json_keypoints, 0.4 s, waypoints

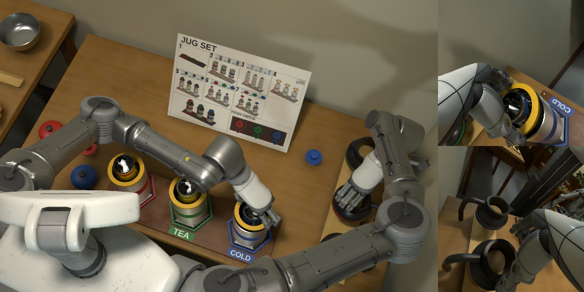R 575 -440 178, 0 0 -100, -92 40 0, 97, tips 9 -6 134, 25 108 136, 7 108 136, -11 108 132. L 392 -191 217, 4 -3 -100, 26 97 -1, 94, tips 10 3 134, 26 -106 136, 7 -108 135, -11 -47 60. Base. Camera -18 -285 1528, 38 18 -91, 42 -91 0
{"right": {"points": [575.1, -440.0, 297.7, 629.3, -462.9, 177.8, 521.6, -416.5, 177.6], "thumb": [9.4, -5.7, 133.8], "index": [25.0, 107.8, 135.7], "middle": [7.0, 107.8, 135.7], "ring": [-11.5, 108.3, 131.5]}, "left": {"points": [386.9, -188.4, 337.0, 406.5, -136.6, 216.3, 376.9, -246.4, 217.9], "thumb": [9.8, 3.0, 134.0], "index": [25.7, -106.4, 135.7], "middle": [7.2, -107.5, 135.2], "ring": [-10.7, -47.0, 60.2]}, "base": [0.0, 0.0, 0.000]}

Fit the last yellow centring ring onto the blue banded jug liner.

{"right": {"points": [575.1, -439.9, 297.6, 629.4, -463.0, 177.7, 521.6, -416.6, 177.4], "thumb": [9.8, -5.2, 133.9], "index": [24.9, 108.1, 135.7], "middle": [6.9, 108.0, 135.7], "ring": [-11.4, 108.5, 131.5]}, "left": {"points": [386.9, -188.6, 318.7, 404.7, -143.9, 198.1, 378.9, -239.6, 199.5], "thumb": [9.8, -12.7, 135.2], "index": [24.4, -99.2, 137.0], "middle": [6.9, -99.3, 135.1], "ring": [-10.7, -47.1, 60.2]}, "base": [0.0, 0.1, 0.000]}
